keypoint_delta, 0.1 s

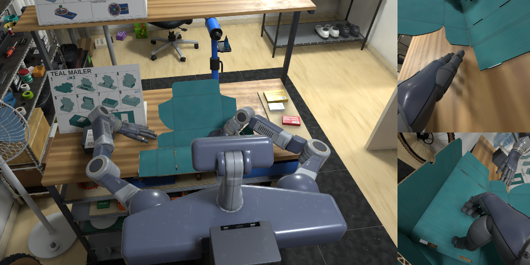R 54 1039 905, -1 100 0, -100 -1 -7, 58, tips 15 9 124, 21 83 126, 4 83 125, -12 84 121, -28 86 109. L -324 1061 985, 0 100 -1, -95 0 -33, 29, tips 56 -104 74, 27 -143 97, 5 -153 102, -18 -145 98, -40 -125 83. Base. Camera 1926, -2 71 71, 100 2 0

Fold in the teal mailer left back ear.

R499512500508500499499502498t501503501i500504500m499504501r500500500l500501500 L505501502505499501496499498t500500500i500500500m500500500r500501500l500500500 B500500500
